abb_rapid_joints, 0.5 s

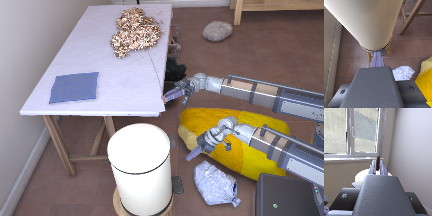R joints 10 79 108 104 -74 -94, 734 -71 846, 45 86 23, 89 -46 0, 9. L joints -24 21 51 -25 -61 44, 623 13 603, 59 14 -79, 23 -97 0, 0. Torso joints 303. Camera 493 766 1568, 22 -71 -66, -97 -25 -5
T_ROB_R: MoveAbsJ [10.5,78.5,108.0,103.8,-73.5,-94.1], vmax, fine, tool0;
T_ROB_R: g_MoveTo 9.5;
T_ROB_L: MoveAbsJ [-23.9,20.6,51.3,-25.0,-61.1,43.8], vmax, fine, tool0;
T_ROB_L: g_MoveTo 0.0;
Set_torso [302.9];

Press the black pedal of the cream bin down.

T_ROB_R: MoveAbsJ [10.5,78.3,107.8,103.8,-73.5,-94.1], vmax, fine, tool0;
T_ROB_R: g_MoveTo 0.3;
T_ROB_L: MoveAbsJ [-23.9,21.0,51.6,-25.0,-61.2,43.8], vmax, fine, tool0;
T_ROB_L: g_MoveTo 0.2;
Set_torso [245.1];
